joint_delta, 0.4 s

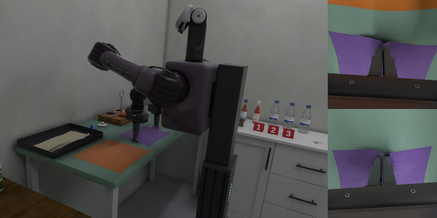R joints 119 74 -128 132 -77 -2 58, 338 -294 39, 0 0 -100, -100 5 0, 2. L joints 107 -4 -111 103 -65 12 103, 350 -81 37, 0 0 -100, 100 -5 0, 2. Torso joints 711. Base. Camera -256 950 489, 39 -88 -25, -90 -43 8

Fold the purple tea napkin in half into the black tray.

R548505548515435569515503 L541513545508459546504498 B500500500
